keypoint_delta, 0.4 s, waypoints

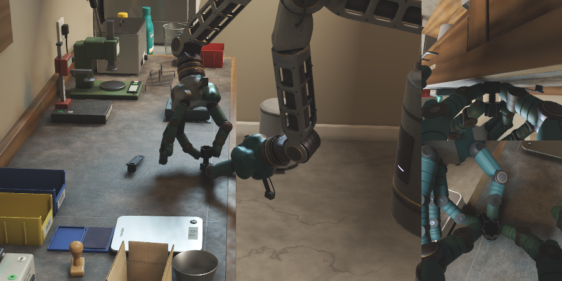R -1 847 1921, 19 73 -66, -95 -4 -32, 31, tips 0 -32 232, 37 123 233, 0 28 234, -37 123 233. L 39 889 1875, -60 51 62, -72 -2 -69, 19, tips 0 25 231, 37 -125 232, 0 -22 234, -37 -124 232. Camera 910, 1 39 92, 100 -2 0

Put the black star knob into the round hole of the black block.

R503500499485500495513501505t500506499i500500500m500490497r500500500 L500502500512501511491500491t500482493i500500500m500525490r500500500
